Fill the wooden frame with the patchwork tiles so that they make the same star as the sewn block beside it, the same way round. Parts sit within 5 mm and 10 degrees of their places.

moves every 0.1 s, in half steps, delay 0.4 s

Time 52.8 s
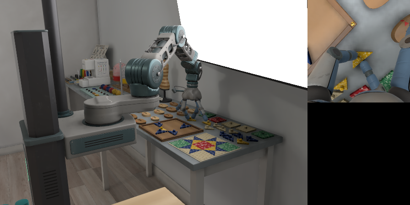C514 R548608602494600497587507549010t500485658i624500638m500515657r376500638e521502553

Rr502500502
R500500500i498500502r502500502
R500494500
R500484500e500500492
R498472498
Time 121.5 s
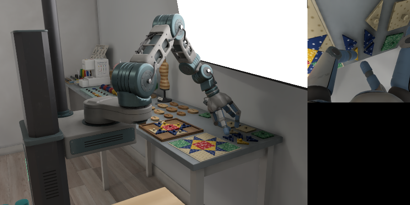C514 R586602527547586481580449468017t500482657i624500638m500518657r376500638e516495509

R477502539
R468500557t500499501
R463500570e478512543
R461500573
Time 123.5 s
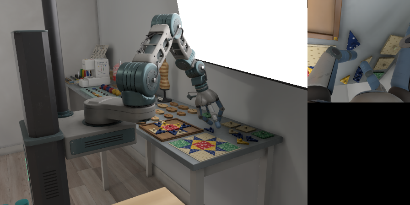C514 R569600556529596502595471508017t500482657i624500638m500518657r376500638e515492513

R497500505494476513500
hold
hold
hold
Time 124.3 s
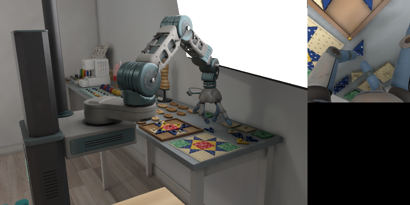C514 R566600558506600503587493548017t500482657i624500638m500518657r376500638e522495512

R500520498
R500512500
hold
hold
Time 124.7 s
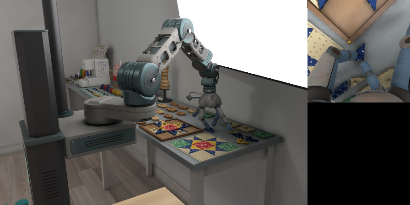C514 R566607558506600503587494550017t500482657i624500638m500518657r376500638e524498514

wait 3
Rt500504500m500496500
hold
Rt500504500
Rt500504500m500496500
Rt500501500m500499500
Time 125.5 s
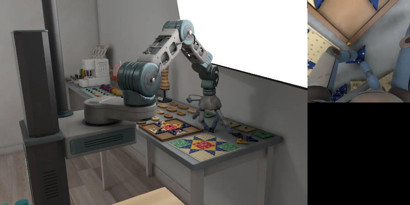C514 R566608558506600503587493550016t500482657i624500638m500518657r376500638e524498514

Ri499500501m500499499r502500501
Rr503500502
R500500500i498500501r503500502
R500496500
R500488500i498500501r500500501
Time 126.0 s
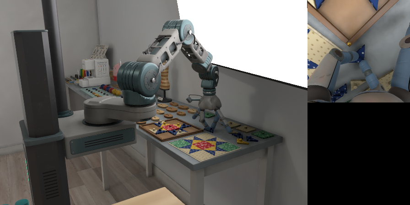C514 R566608558506600503587493550010t500486657i623500639m500515657r378500640e524498514

R500478500i498500502r499500500
R496466503i500500501r501500501
R487460509500506500500i499500501
R467462521500530500500i499500501
R448472535500558500500e466484513
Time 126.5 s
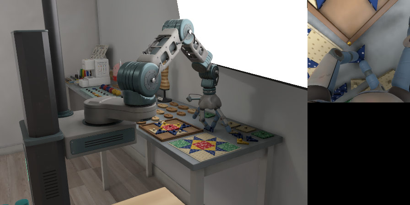C514 R566606558506600503587493550010t500486658i621500640m500515657r378500640e523497513

R430484546500582500500e462494526
R421494552500598500500
R415498555500606500500
R415502555498606500500
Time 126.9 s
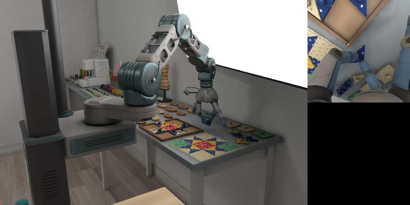C514 R560599562507600502595493530010t500486658i620500641m500515657r380500641e518493514

R423504552498604500500m500499500
R432508546500596500500
R449512532502578500500
R467516521502558500500m500498499
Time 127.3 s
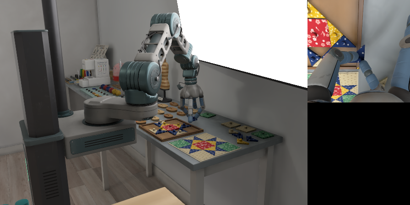C514 R540598574506600496586493449010t500486658i620500642m500515657r380500641e511492522

R486512511500532502500
R496504503500510502500
Rt500501499
Rm500499500
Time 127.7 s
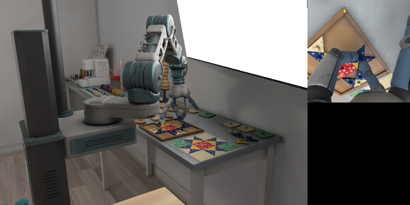C514 R530601580504600494549493413010t500486658i620500642m500515657r380500641e507493529

R500502500
R502514500500500502500e503512495
R503522495502502502500m500498499
R503524495
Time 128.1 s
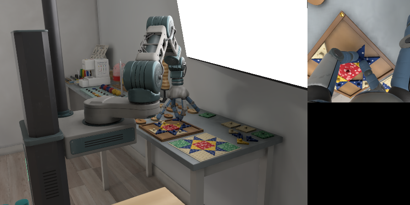C514 R530601580503600494548493413010t500486657i620500642m500515657r380500641e507494530

R500518500
R498514500
R500508500
R500504500
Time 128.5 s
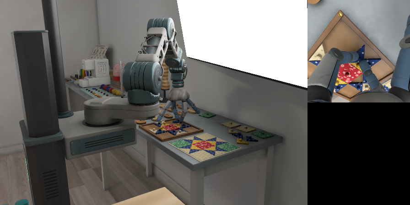C514 R531605580502600495547494412010t500486657i620500642m500515657r380500641e508496529

hold
hold
hold
Rm500499500
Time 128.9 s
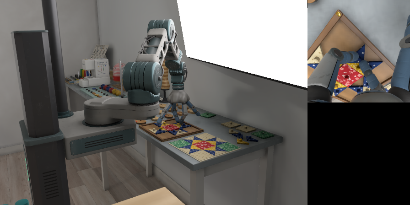C514 R531607580502600495547494412010t500486657i620500642m500515657r380500641e508497530

Rt500499500m500501500
Rt500497500m500503500
hold
Ri501500499r499500499
Rt500499500i502500498r498500498
R500494500t500499500i503500497r497500498
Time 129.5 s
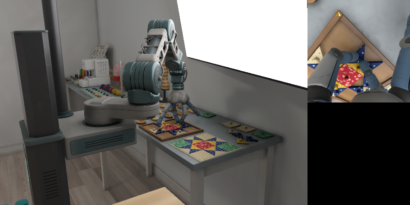C514 R531606580502600495547494412012t500485657i620500642m500516657r380500641e508497530

R500484500r497500498
R504472497i502500498
R511464494r499500499
R531466484496494499500
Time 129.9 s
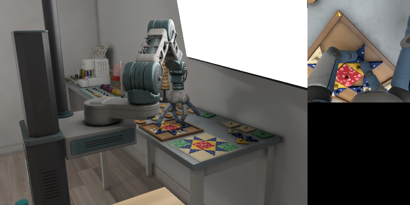C514 R531606580502600495547494412016t500483657i622500640m500518657r378500639e508497530

R555474471491486496500
R579486458484476491500
R596496451481470485500
R606500447480466481500
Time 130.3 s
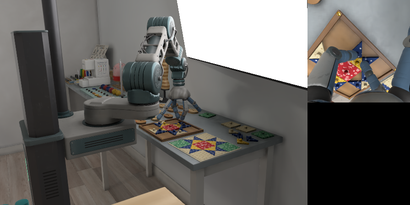C514 R535599578503600493550493414016t500483657i624500638m500518657r376500638e509494527

R609502442480464481500
R607502442480464480500
R607500442481466477500
R603500445483466477500
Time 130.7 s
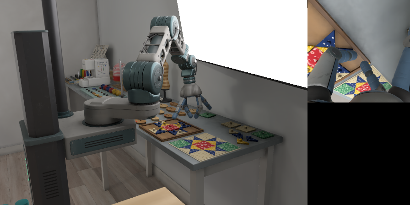C514 R556598567516597483566477429016t500482657i624500638m500518657r376500638e513494528

R596502447485466476500e515514483
R579502456490470480500
R561500466493476483500
R537500481496486489500
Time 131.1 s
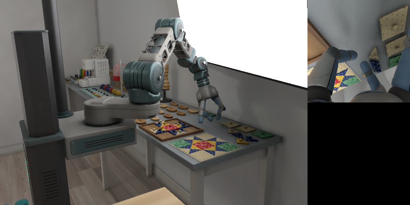C514 R576598556532592477576461448016t500482657i624500638m500518657r376500638e518496528

R515500493496494493500
hold
hold
hold
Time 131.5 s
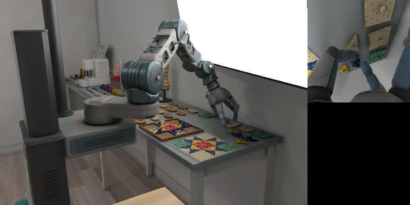C514 R589598549546586479579450464016t500482657i624500638m500518657r376500638e520498525

hold
R516520489
R531538480
R527536482
R507520495
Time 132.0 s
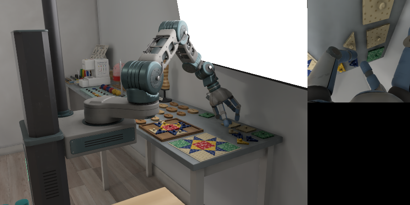C514 R589598549547585478578448465016t500482657i624500638m500518657r376500638e520498525

R490508510502500500500
R480502520
R461500538t500499501
R443500554t500498501
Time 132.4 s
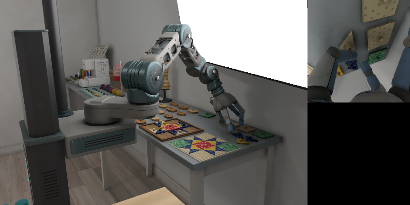C514 R594604546547586478578448465016t500482657i624500638m500518657r376500638e524502525

R437500561
R437500563t500498501
R439502561
R437502561t500498501e464510536
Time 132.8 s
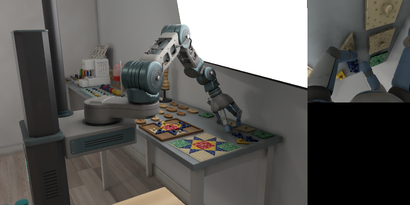C514 R586604553547586479578448464016t500483657i624500638m500518657r376500638e520502530

R437502561
R437500563
R437500563t500497501
R441500561
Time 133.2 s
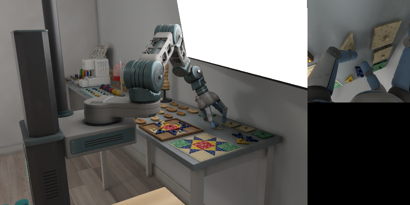C514 R573604566547586479578448464015t500483657i624500638m500518657r376500638e512502538

R452502548t500497501
R468500533
R485494515
R496486503500498502500
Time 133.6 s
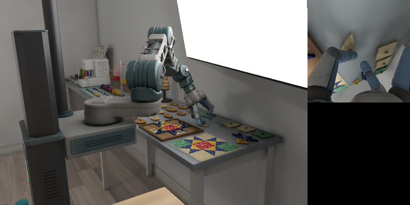C514 R560604579547586479578448464016t500482657i624500638m500518657r376500638e505504546

R502486498504488507500t500500501
R502488498505476515500t500501500
R502488498507460525500t500502499
R498490502507448533500
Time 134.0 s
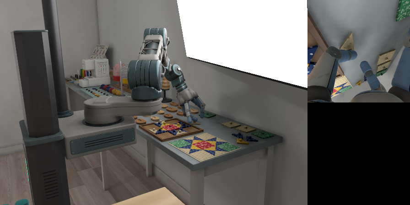C514 R555603584547586479578449465019t500480658i624500638m500518657r376500638e503504549

R495492505506440542500
R494494509503436546500
R494496509497434545500e556512475
R494498509492436542500
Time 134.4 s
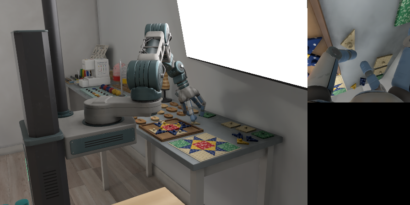C514 R555601584536593494592464486017t500482658i624500638m500518657r376500638e507497538

R495500507490448534500
R498500509491462526500
R499500504495478515500
hold
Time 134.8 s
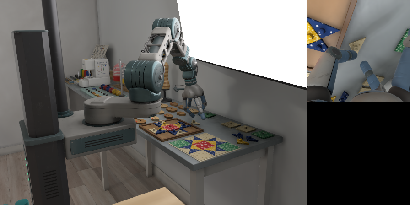C514 R552600586506600501595494531017t500482657i624500638m500518657r376500638e517498532

hold
hold
R500518502500502500500
R500534500
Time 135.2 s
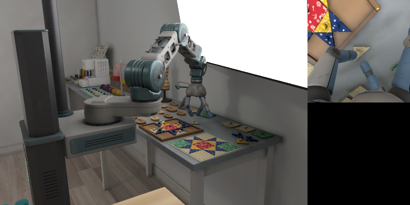C514 R551600587494600497587507548017t500482657i624500638m500518657r376500638e522501535

R500538500500502500500
R500530500
R498520500
R500512500
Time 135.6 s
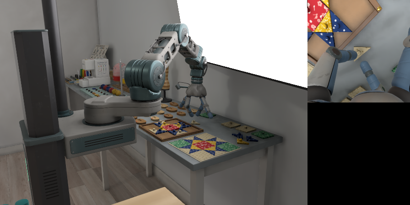C514 R551602587494600497588507548017t500482657i624500638m500518657r376500638e523503536

R500504500
hold
hold
hold
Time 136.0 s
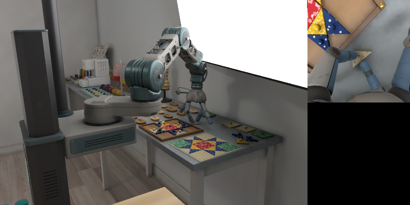C514 R551608587494600497588507547017t500482657i624500638m500518657r376500638e523505537

hold
Rt500504500m500495500
hold
Rt500505500m500495500
Rt500499500m500495500
Rt500501499i500500501m500498499
Ri499500502r501500501
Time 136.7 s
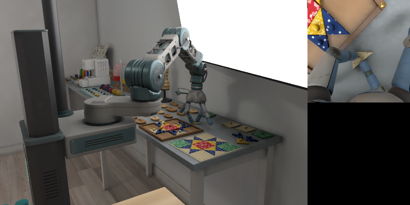C514 R551608587494600497588507547011t500485657i624500638m500515658r376500638e523505537

Ri497500502m500500499
R500500500i497500503r502500501
R500496500t500501500r501500501
R500488500r502500501
R498478500r502500502
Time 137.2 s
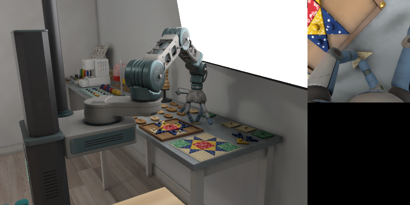C514 R551608587494600497588507547010t500485657i623500639m500513657r376500639e523505537

R498466498i501500499
R491458494
R478460484
R464472472
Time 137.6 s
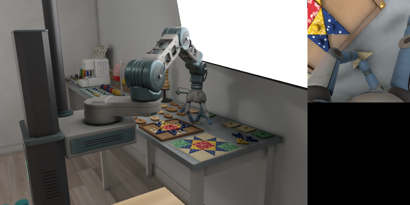C514 R551606587494600497588507547010t500485658i621500641m500514657r379500640e523503537

R453488466r499500499
R450500465498498500500e471480469
R460512473
R476518482r501500501
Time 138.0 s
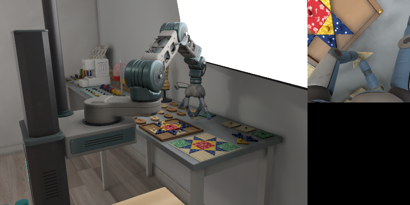C514 R548599585494600497588507547010t500485658i622500640m500514657r380500641e519497532

R491512494
hold
Rr499500499
hold
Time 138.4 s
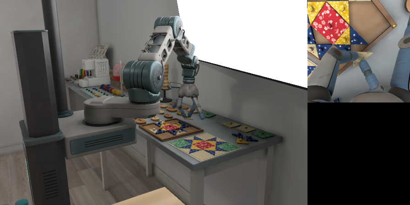C514 R539600578494600497588507548010t500485658i622500640m500514657r379500641e515494528

R500504500
R498514500r501500500
R498522498r501500501
R498524498
R500520498502500500500
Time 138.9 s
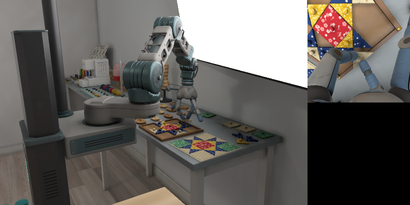C514 R538601578494600496588507548010t500485658i622500640m500514657r379500641e515494528

R500514500
R500508498r499500499
hold
hold
